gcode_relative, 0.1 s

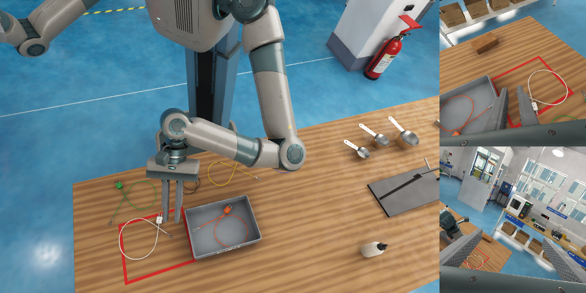R 627 -107 473, 40 91 -13, 89 -34 32, 128. L 613 329 93, 60 32 -73, 47 -88 0, 19. Camera 734 506 780, -48 -23 -85, -52 85 6

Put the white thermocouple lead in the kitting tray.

T2 G91 G1 X6.0 Y-6.5 Z-3.8 A-0.1 B0.1 C3.2 S19.0
